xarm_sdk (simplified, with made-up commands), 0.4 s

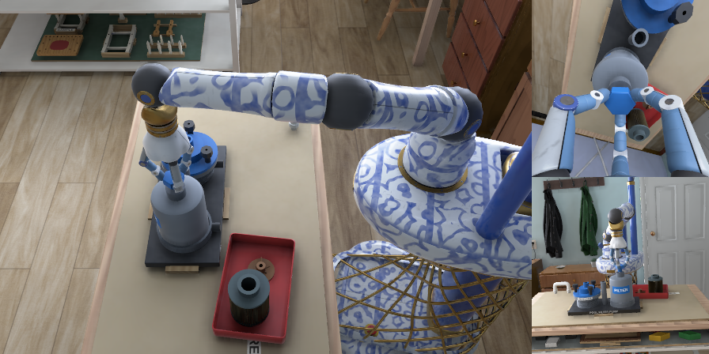R 608 220 1043, 1 1 -100, -99 -11 -1, 33, tips 0 -25 145, 21 12 146, -22 12 146. Base. Camera 268 817 1874, 14 -60 -78, -97 -23 0
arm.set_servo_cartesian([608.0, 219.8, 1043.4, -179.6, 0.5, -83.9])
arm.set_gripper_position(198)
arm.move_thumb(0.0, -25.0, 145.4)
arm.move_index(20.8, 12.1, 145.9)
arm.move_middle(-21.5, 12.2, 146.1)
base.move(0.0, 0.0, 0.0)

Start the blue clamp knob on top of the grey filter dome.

arm.set_servo_cartesian([608.1, 220.1, 1043.6, -179.6, 0.5, -82.9])
arm.set_gripper_position(230)
arm.move_thumb(0.0, -28.6, 144.8)
arm.move_index(23.9, 13.1, 145.3)
arm.move_middle(-23.1, 13.4, 146.4)
